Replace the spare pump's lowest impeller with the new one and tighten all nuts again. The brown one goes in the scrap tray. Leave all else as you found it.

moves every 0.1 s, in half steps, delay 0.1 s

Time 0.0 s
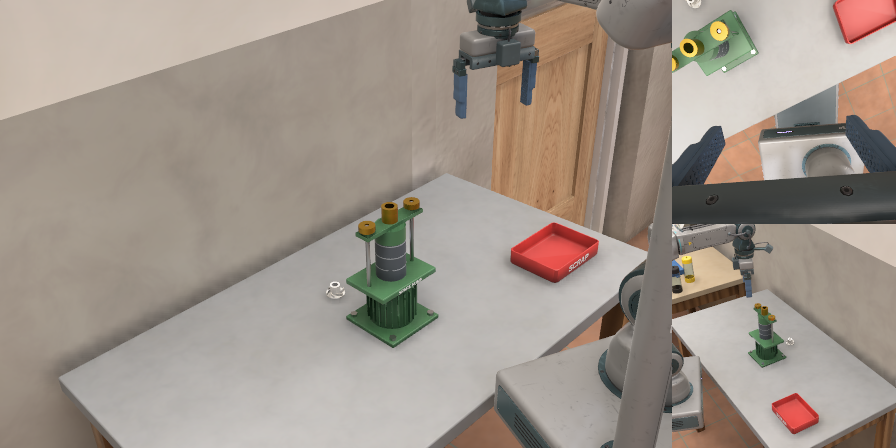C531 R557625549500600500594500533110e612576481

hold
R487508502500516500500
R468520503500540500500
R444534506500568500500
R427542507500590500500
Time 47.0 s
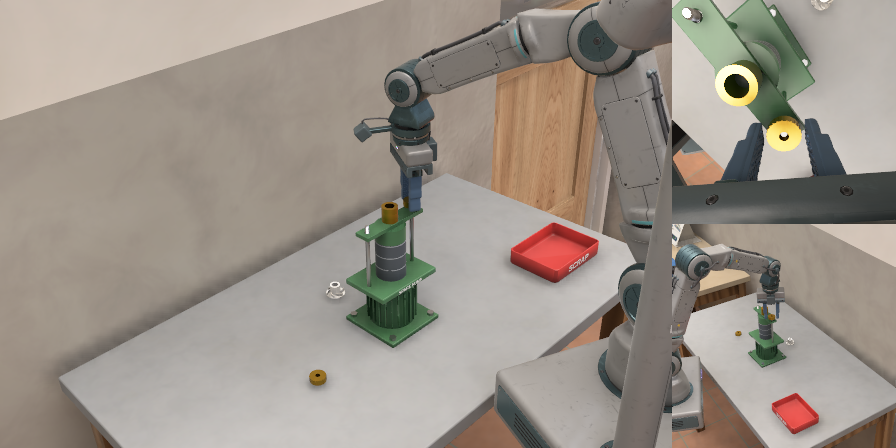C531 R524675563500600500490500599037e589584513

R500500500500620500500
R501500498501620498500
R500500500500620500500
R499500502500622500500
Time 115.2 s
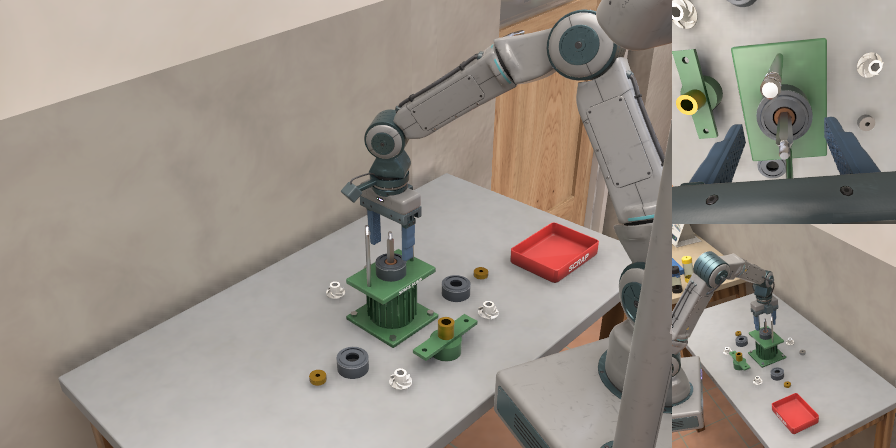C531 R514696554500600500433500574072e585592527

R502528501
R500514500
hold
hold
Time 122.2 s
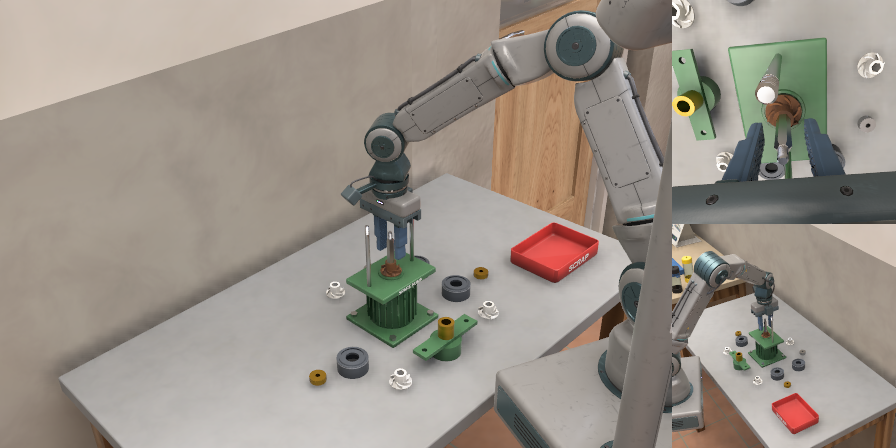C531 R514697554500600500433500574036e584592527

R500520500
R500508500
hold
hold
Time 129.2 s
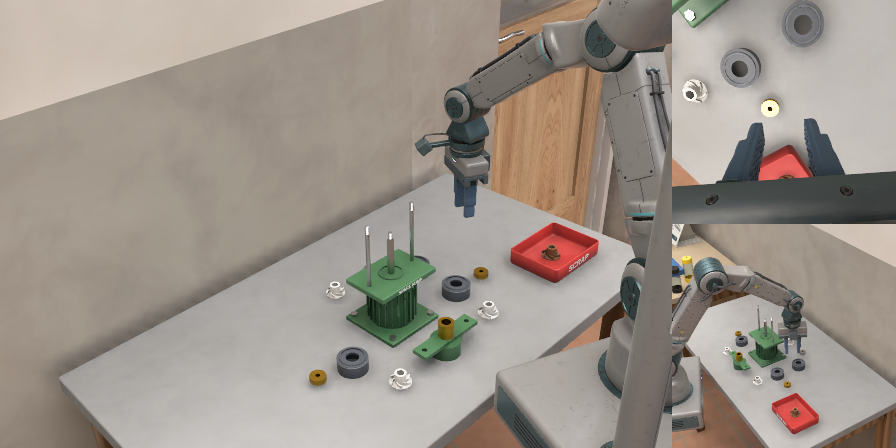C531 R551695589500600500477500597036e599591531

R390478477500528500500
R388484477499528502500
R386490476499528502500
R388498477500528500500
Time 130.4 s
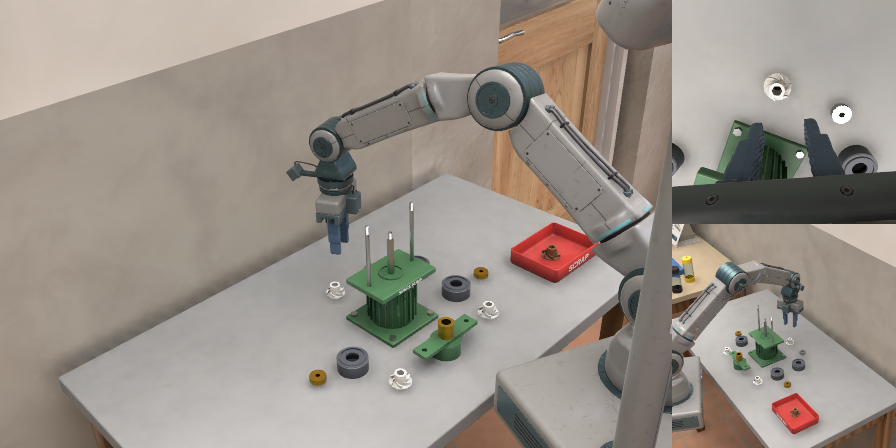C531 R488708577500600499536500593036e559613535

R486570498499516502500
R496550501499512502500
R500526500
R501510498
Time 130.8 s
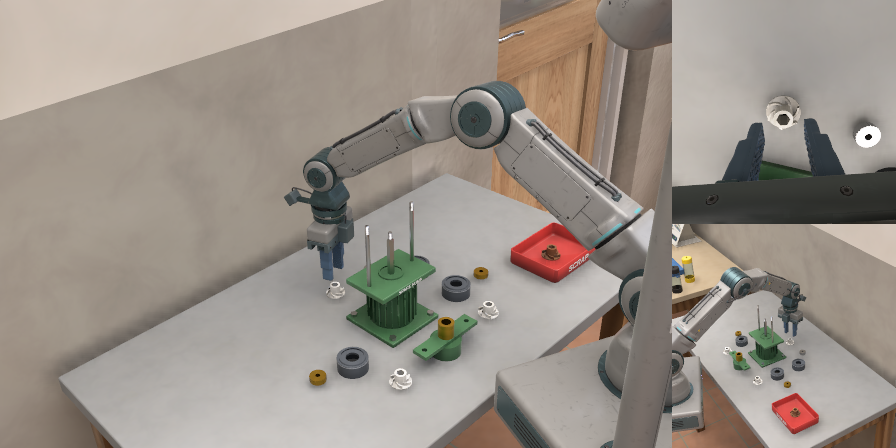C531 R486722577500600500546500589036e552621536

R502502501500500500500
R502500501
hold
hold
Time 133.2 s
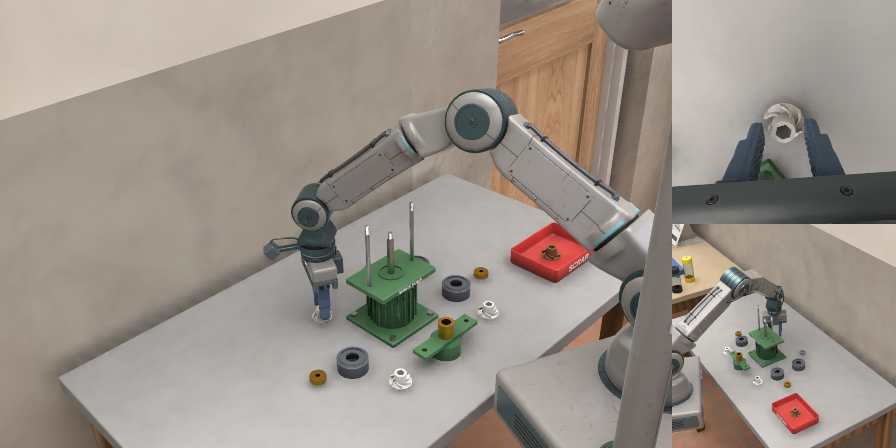C531 R480729557500600500475500597036e550623535

R500500500500500500464
R500500500
hold
hold
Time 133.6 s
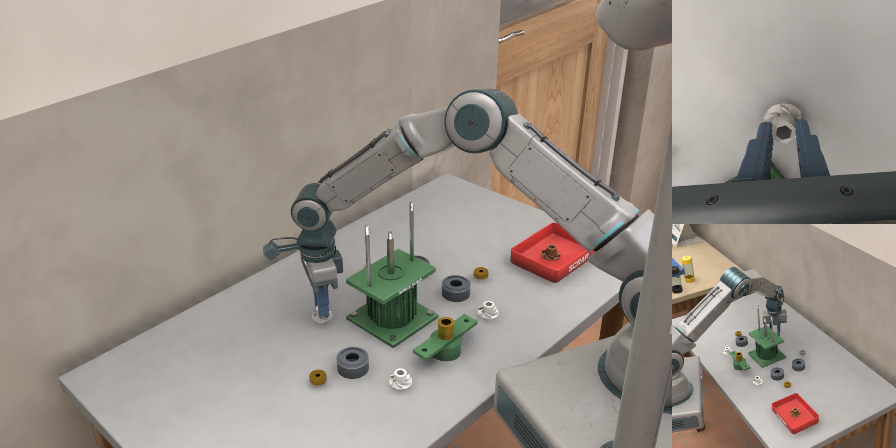C531 R479730557500600500475500597020e549623535

R500494500
R500472500500498500500
R502442501499496502500
R504414499499492502500
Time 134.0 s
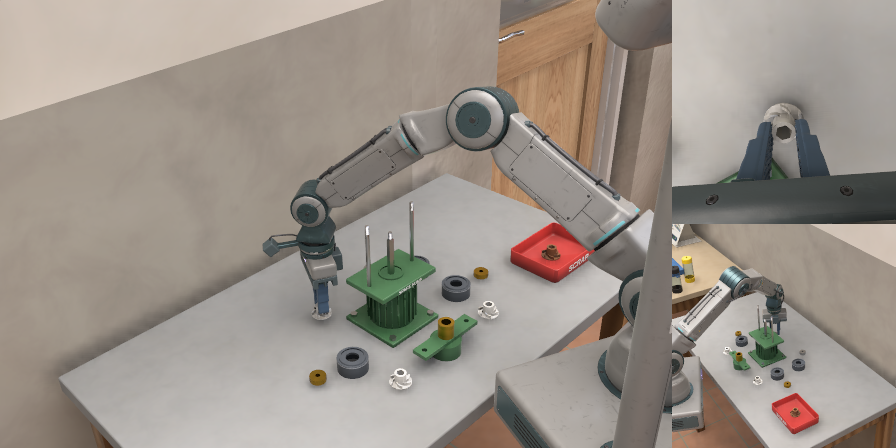C531 R479726557500600500474500596020e550622534

R508396500500490500500
R513386500501490498500
R517386499500488500500
R526388497500488500500
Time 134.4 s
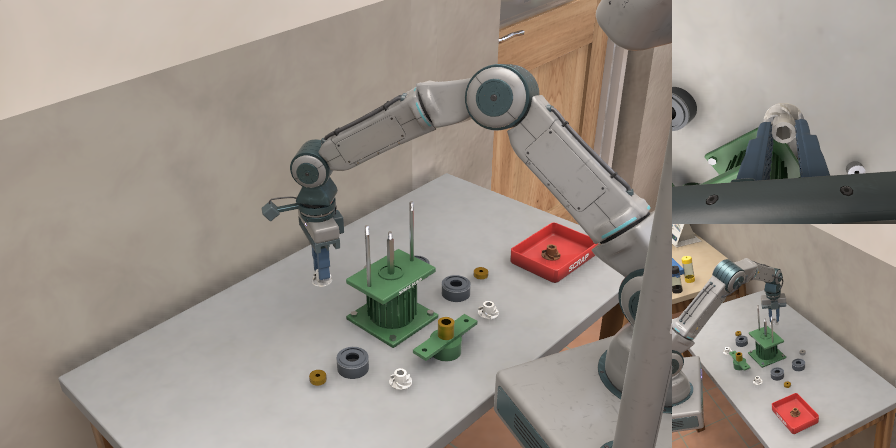C531 R481705557500600500467500594020e557612531

R536392498498488499500
R547396495499490498500
R560404495500490500500
R577420494500488500500
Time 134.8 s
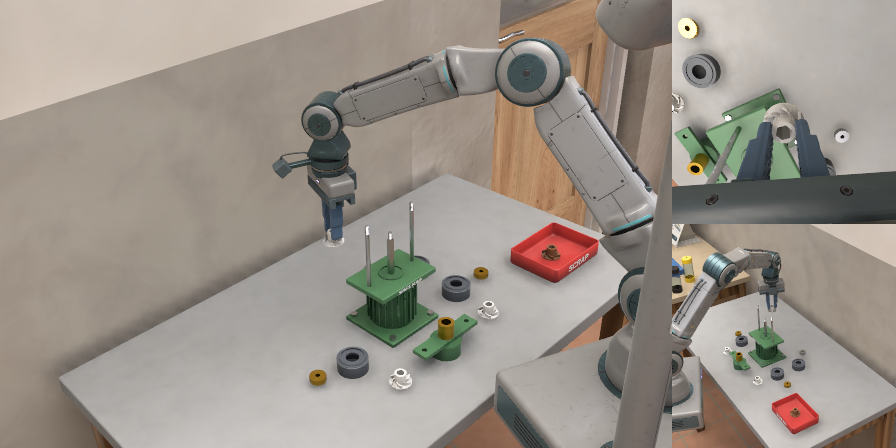C531 R489683556500600500460500592020e567601527

R592440492500488500500
R593472495501490498500
R585500494499492498500
R560520495499492498500
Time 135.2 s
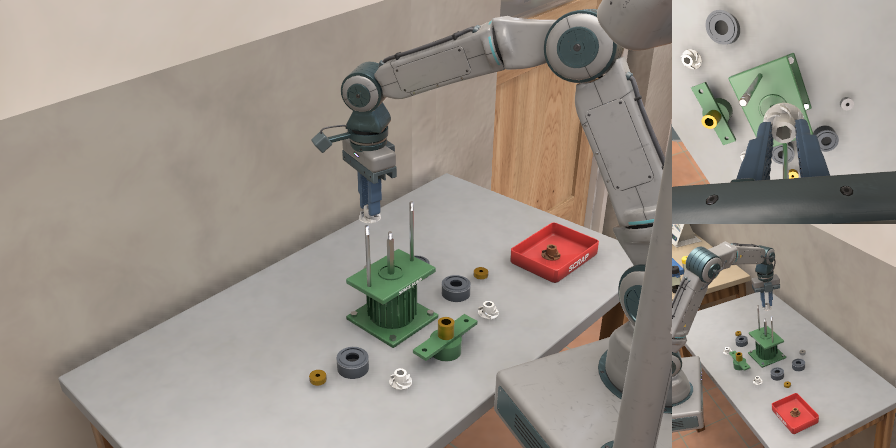C531 R507673555500600500453499588020e582589519

R537528496
R515520498500498500500
hold
hold
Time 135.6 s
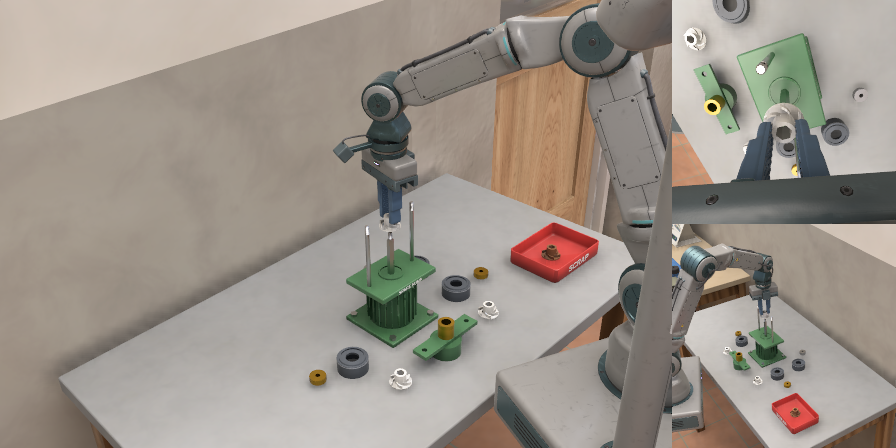C531 R514677554500600500450500587020e587586517

hold
R500504500500498500500
R500510500
R500526500
R500542500
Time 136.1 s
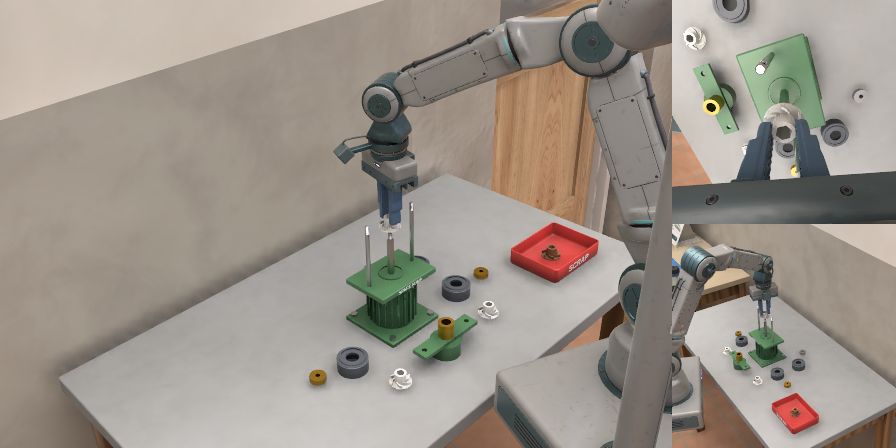C531 R514678554500600500450500586020e587587517

R500556500
R500560500
R500564500
R500560500
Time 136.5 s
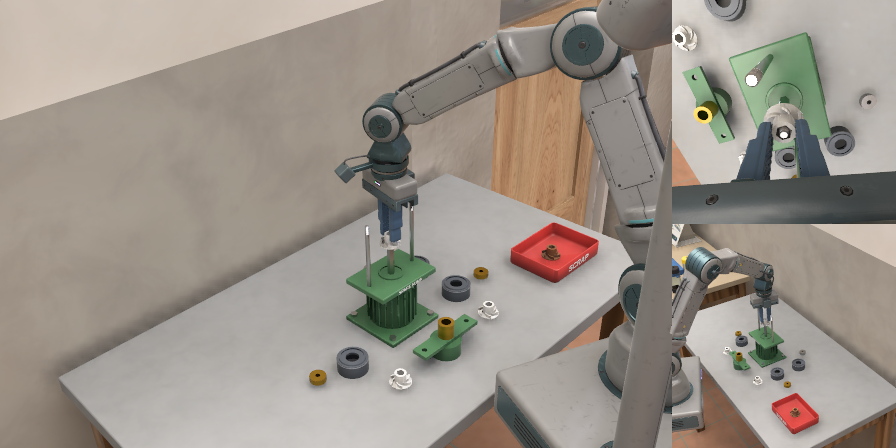C531 R514688554500600500450500586020e584589521

R500552500
R500542500
R500532500
R500522500
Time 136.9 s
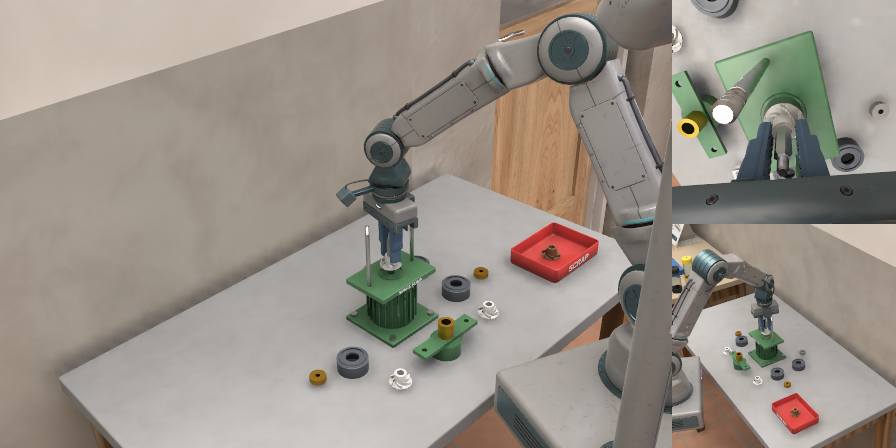C531 R514699554500600500450500586020e581592525

R500512500
hold
hold
R500502500500500500516
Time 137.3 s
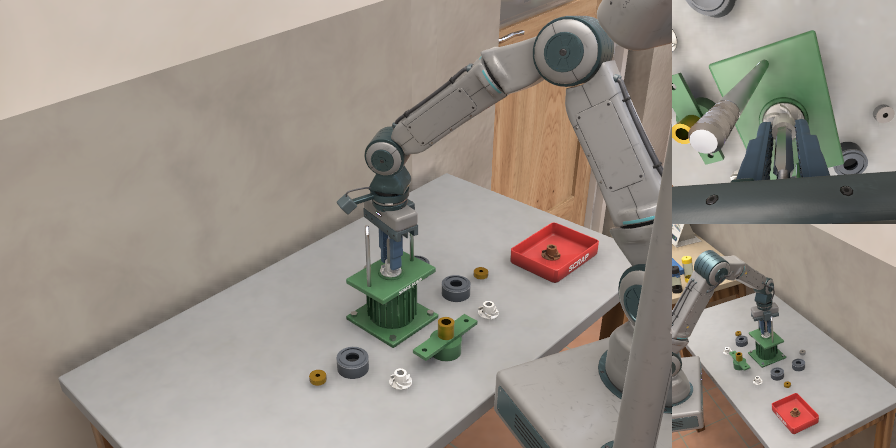C531 R514702554500600500450500586020e580593526

hold
hold
hold
R500486500
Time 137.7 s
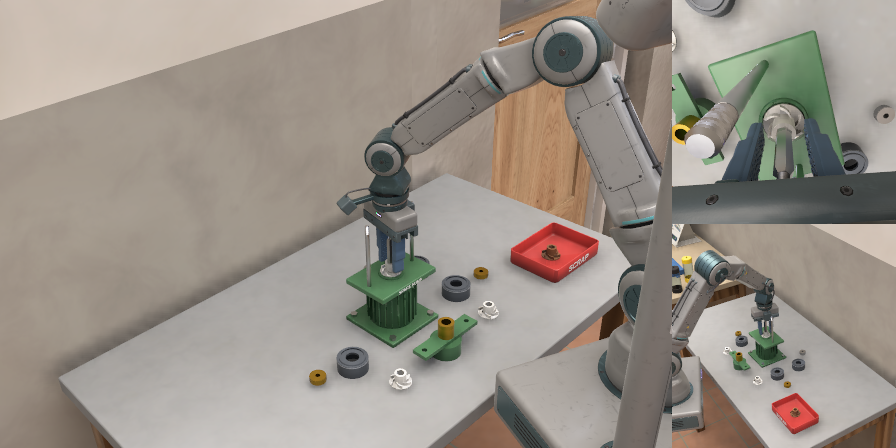C531 R514702554500600500450500586036e580593526

R500462500500498500500
R503432503500496500536
R504408507500496500500
R506398514500496500500
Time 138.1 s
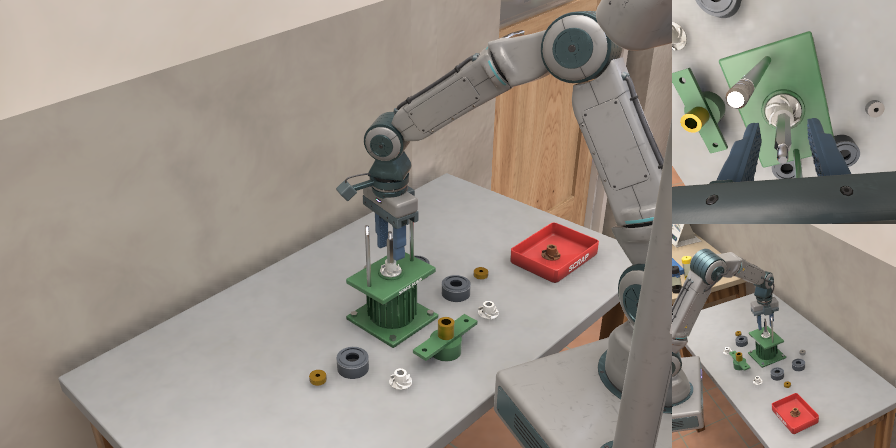C531 R514693554500600500448500585057e582591523

R510396524500494500500
R517404541500494500500
R524416559500494500500
R530446576500494500500
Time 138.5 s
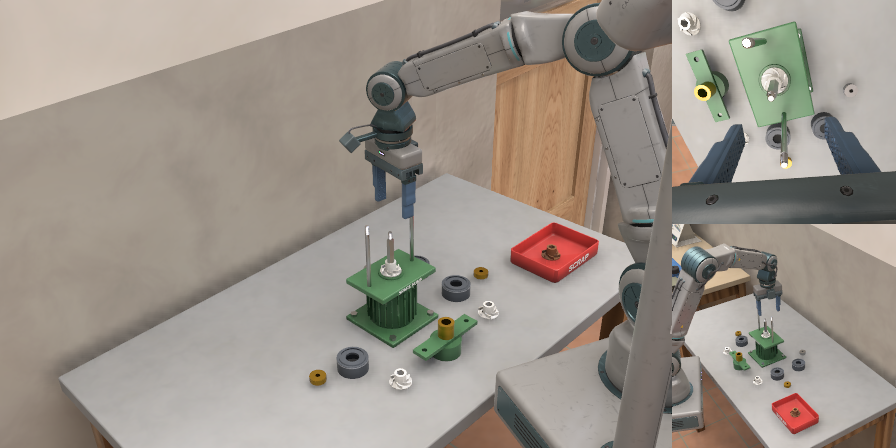C531 R517672560500600500445500583072e588586518

R534484589500494500500
R536526590500494500500
R532558581500494500500
R526580566500494500500
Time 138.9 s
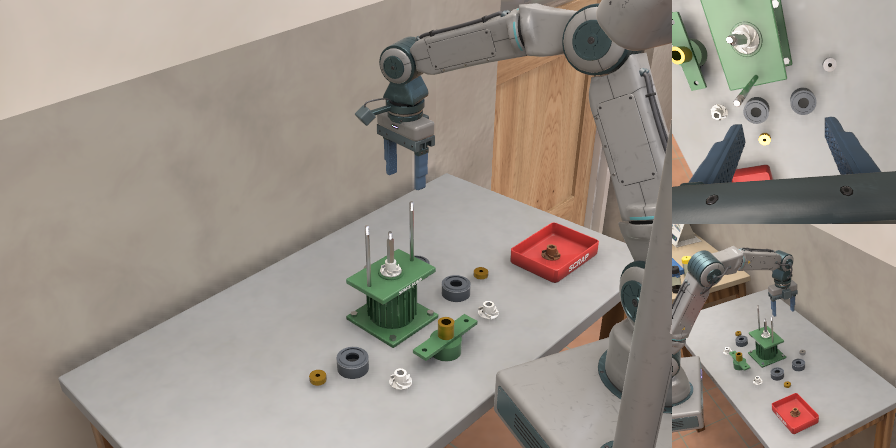C531 R524671578500600500441500581072e591589524

R519592554500494500500
R516600543500494500500
R513604533500494500500e495538553
R511606526502494501500e493540550
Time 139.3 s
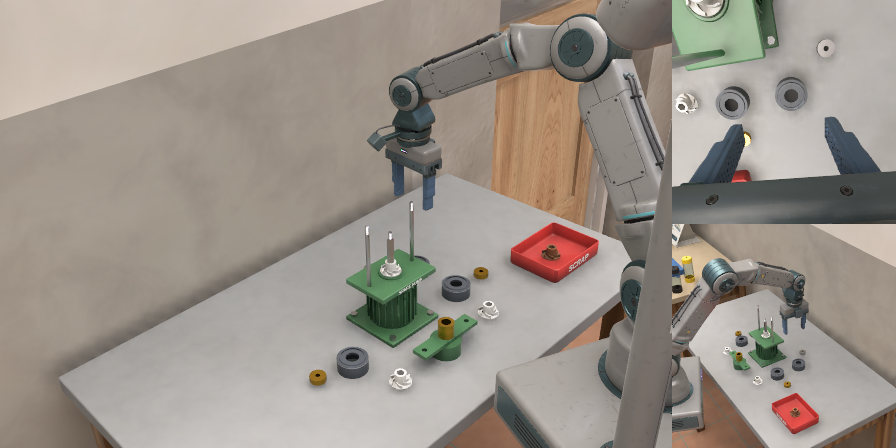C531 R528690588500600499438500578072e590596535

R507606519502494501500
R505600512502494501500
R502592507500494500500
R503576505
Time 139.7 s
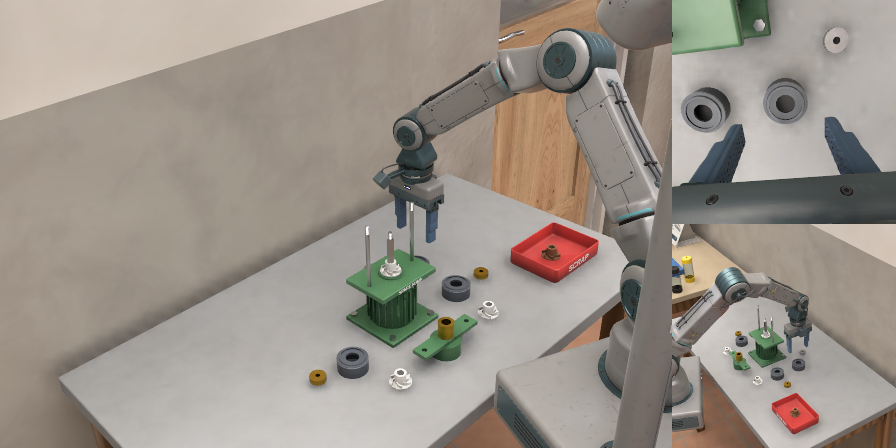C531 R529712592500600500434500575072e587604545

R501558502500498500500
R500534500
R500514500
R500502500
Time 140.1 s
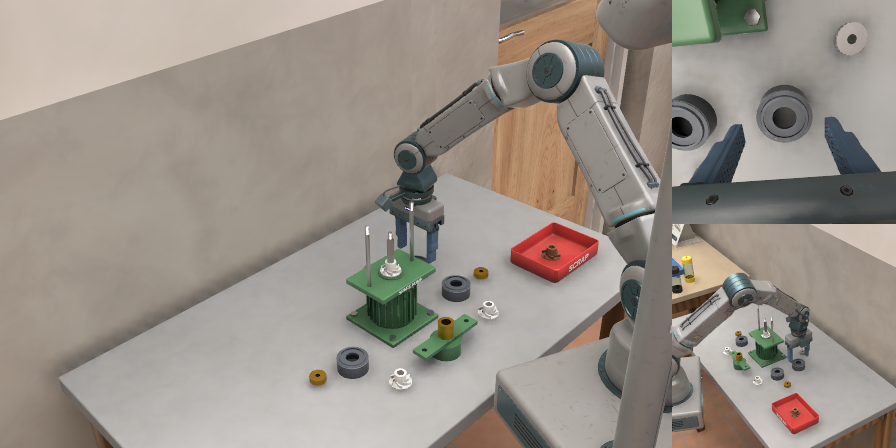C531 R529722592500600499433500574072e585610549

hold
hold
R500514500
R500528500
R500534500
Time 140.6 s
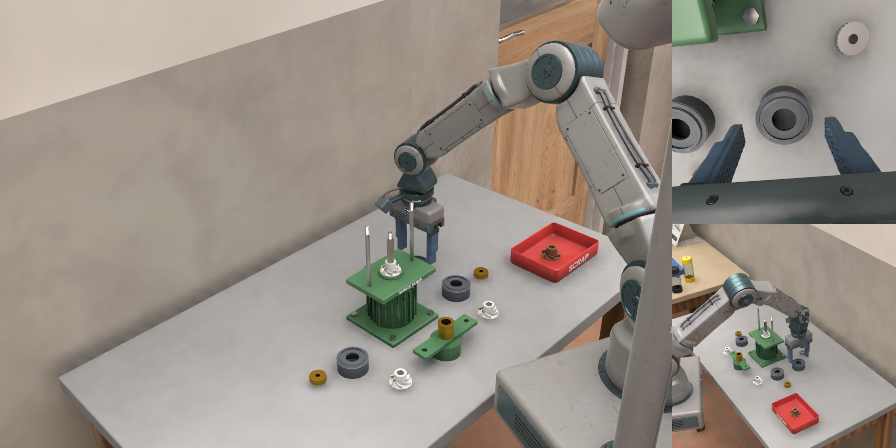C531 R530724592500600500433500574072e584611550

R500528500
R501522498
R500518500
R500510500
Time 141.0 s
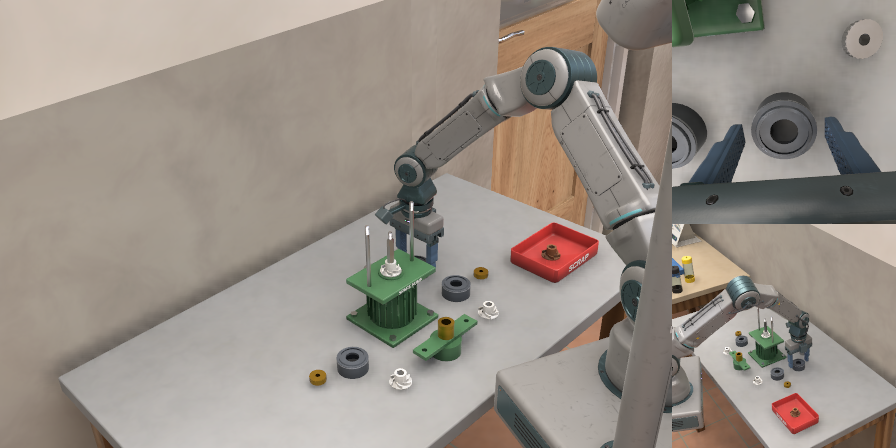C531 R529730592500600500433500574072e583614552

hold
hold
R500500500500498500460
R500500500500498500460
R500500500500500500460
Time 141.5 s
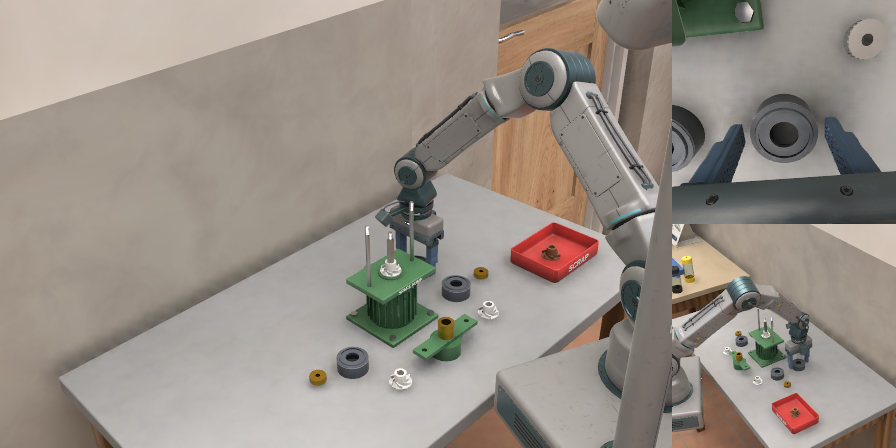C531 R529731592500600500433500574063e583615552

R500500500500500500490
R500484500500500500490
R500456500500500500490
R501424498
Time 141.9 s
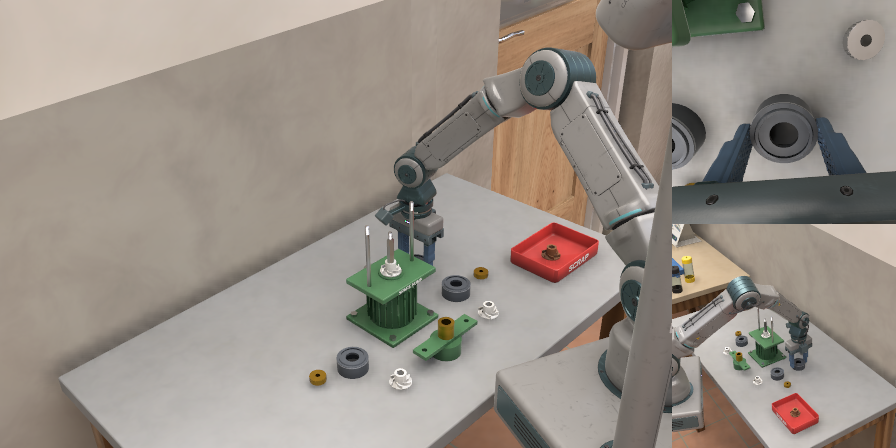C531 R529729592500600500433500574057e583614552

R500400494
R497388491
R494384486
R493386481
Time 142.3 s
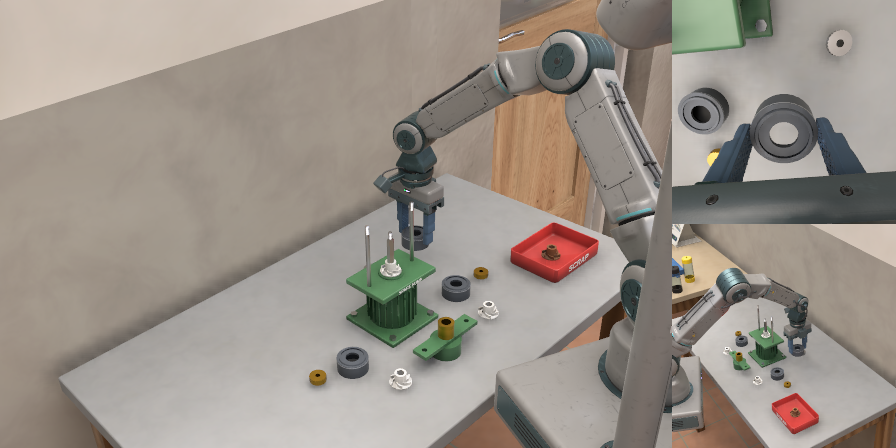C531 R529708591500600500433500574057e587605545

R491386474
R487388467
R487390461
R483394453
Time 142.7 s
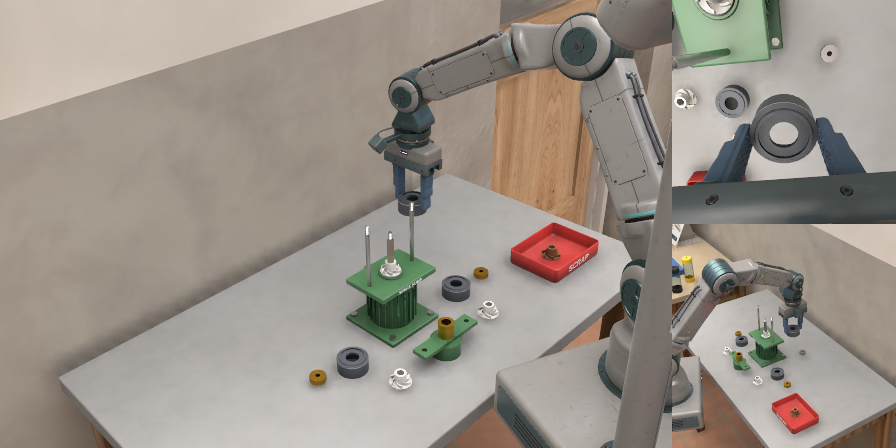C531 R527685585500600500433500574057e590595535

R479400444
R474410434
R469424422
R466456412
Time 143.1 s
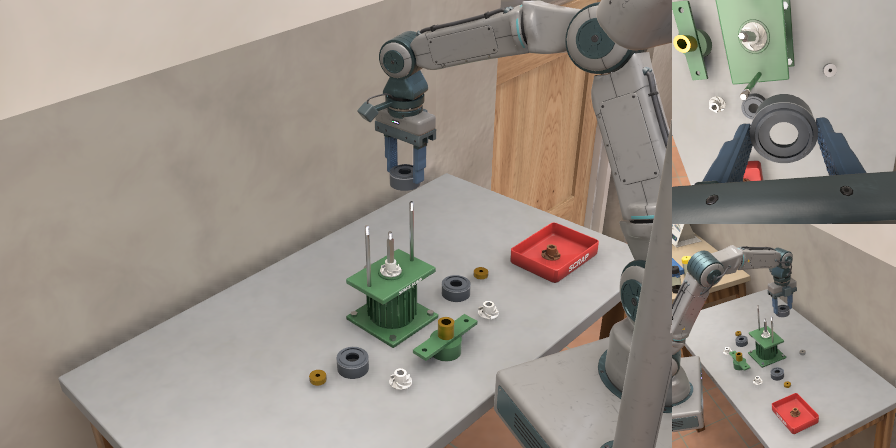C531 R522665573500600500433500574057e592588524

R463498407
R469542422
R480570448
R491576474
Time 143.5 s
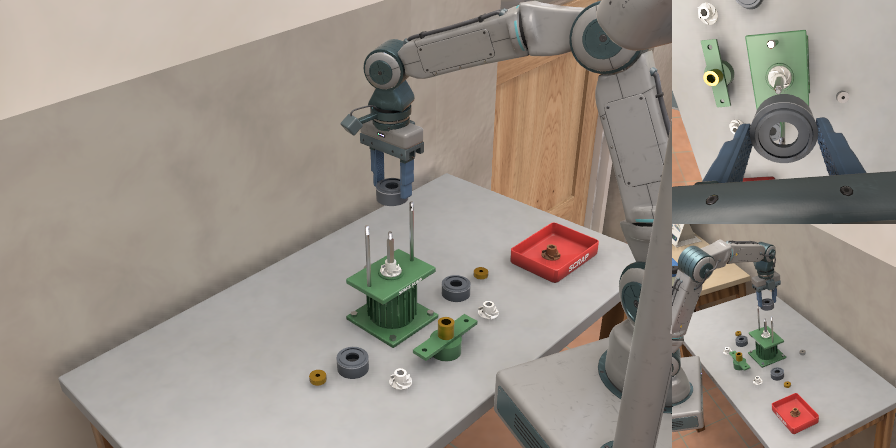C531 R515667556500600500433500574057e590585516

R497562491
R499538498
R500518500
R500504500
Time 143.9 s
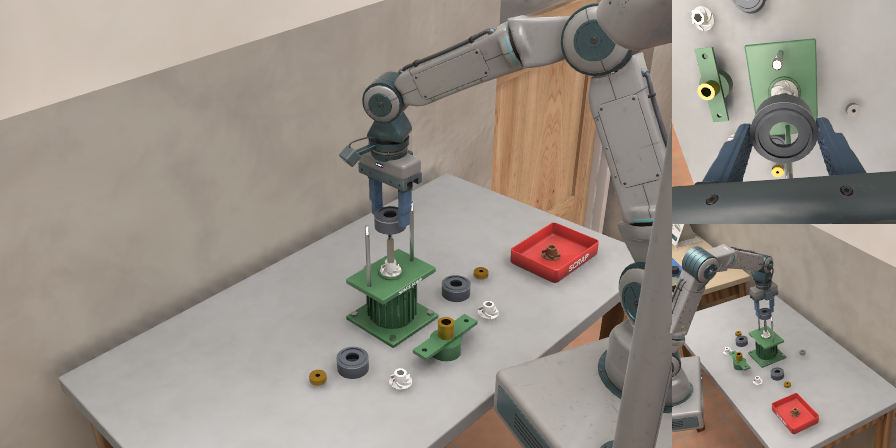C531 R514678554500600500433500574057e588587519

hold
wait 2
R500502500
R500510500
R500526500
